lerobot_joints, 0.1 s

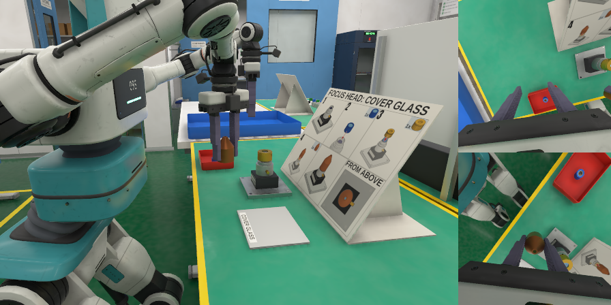R joints 119 -2 -102 93 -61 76 140, 350 86 909, 0 1 -100, 79 62 1, 46. L joints 110 63 -88 97 102 -109 36, 437 361 978, 0 0 -100, 0 -100 0, 70. Torso joints 257. Base. Camera 361 -658 1139, 0 96 -29, 100 0 -1
{"right_j1.pos": 118.6, "right_j2.pos": -2.0, "right_j3.pos": -102.2, "right_j4.pos": 92.7, "right_j5.pos": -61.3, "right_j6.pos": 76.4, "right_j7.pos": 140.3, "right_grip.pos": 36, "left_j1.pos": 110.2, "left_j2.pos": 63.5, "left_j3.pos": -87.9, "left_j4.pos": 97.1, "left_j5.pos": 101.8, "left_j6.pos": -108.9, "left_j7.pos": 36.0, "left_grip.pos": 55, "t1.pos": 257.2, "forward.pos": 0.0, "left.pos": 0.0, "turn_left.pos": 0.0}

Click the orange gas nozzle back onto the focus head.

{"right_j1.pos": 118.9, "right_j2.pos": -3.2, "right_j3.pos": -100.9, "right_j4.pos": 83.3, "right_j5.pos": -59.5, "right_j6.pos": 81.8, "right_j7.pos": 133.5, "right_grip.pos": 25, "left_j1.pos": 110.2, "left_j2.pos": 63.5, "left_j3.pos": -87.9, "left_j4.pos": 97.0, "left_j5.pos": 101.8, "left_j6.pos": -108.9, "left_j7.pos": 35.9, "left_grip.pos": 55, "t1.pos": 257.1, "forward.pos": 0.0, "left.pos": 0.0, "turn_left.pos": 0.0}
